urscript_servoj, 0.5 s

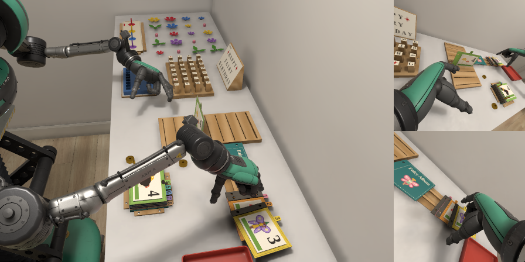R joints 65 41 -49 79 50 -63 16, 671 -249 83, 4 -2 -100, 98 18 4, 72, tips 15 -13 123, 15 106 124, 6 43 74, -10 40 66, -21 39 59. L joints 2 45 1 116 84 -50 35, 474 178 87, -3 -88 -48, -99 -4 12, 96, tips 15 12 123, 24 -106 124, 6 -106 125, -10 -41 66, -22 -40 59. Torso joints 223. Base. Camera 502 -804 719, 10 78 -62, 99 -11 2
servoj([1.1413, 0.7197, -0.8610, 1.3702, 0.8776, -1.1049, 0.2871]) # right
rq_move(63) # right
set_thumb([0.015, -0.013, 0.123]) # right
set_index([0.015, 0.106, 0.124]) # right
set_middle([0.006, 0.043, 0.074]) # right
set_ring([-0.010, 0.040, 0.066]) # right
set_little([-0.021, 0.039, 0.059]) # right
servoj([0.0307, 0.7897, 0.0216, 2.0190, 1.4725, -0.8765, 0.6051]) # left
rq_move(0) # left
set_thumb([0.015, 0.012, 0.123]) # left
set_index([0.024, -0.106, 0.124]) # left
set_middle([0.006, -0.106, 0.125]) # left
set_ring([-0.010, -0.041, 0.066]) # left
set_little([-0.022, -0.040, 0.059]) # left
set_torso([0.223])
set_base([0.000, 0.000, 0.0000])

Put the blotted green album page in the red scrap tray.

servoj([0.9359, 0.9308, -0.8170, 1.8728, 0.8762, -1.1572, 0.6854]) # right
rq_move(64) # right
set_index([0.015, 0.106, 0.123]) # right
set_ring([-0.010, 0.040, 0.065]) # right
servoj([0.0308, 0.7896, 0.0208, 2.0188, 1.4713, -0.8764, 0.6058]) # left
set_base([0.000, 0.000, 0.0001])
